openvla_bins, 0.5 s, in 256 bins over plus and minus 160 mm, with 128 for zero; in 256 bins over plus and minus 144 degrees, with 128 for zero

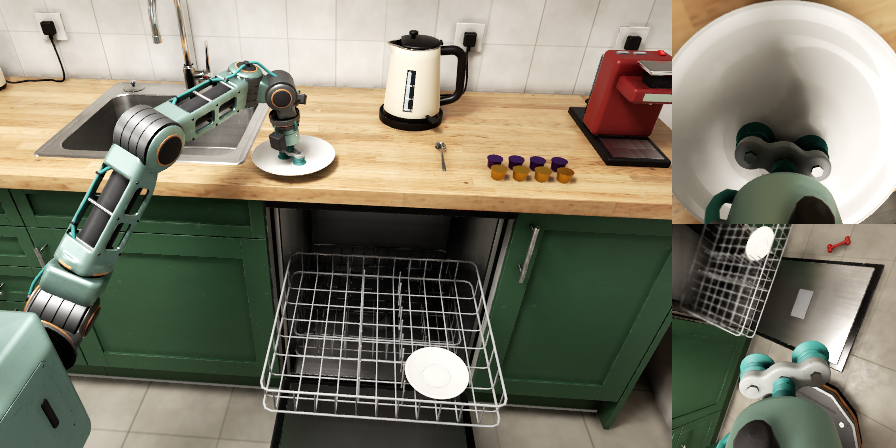R -126 322 622, 36 30 88, 49 74 -46, 40. L -104 -153 1212, 9 71 70, 79 37 -48, 0. Camera 1359, 0 -81 -59

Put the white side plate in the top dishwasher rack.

128 128 127 128 128 128 255 127 103 89 134 131 124 0
